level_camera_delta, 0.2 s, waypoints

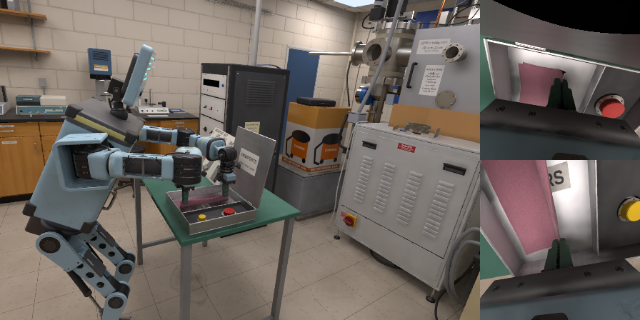R -208 575 1130, 1 100 0, 52 0 -86, 2. L -29 575 1238, 0 100 1, 49 1 -87, 2. Base. Camera 625, 2 30 95, 100 -8 0

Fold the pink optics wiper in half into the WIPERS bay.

R512518480500500500503 L512518480500500499498 B500500500
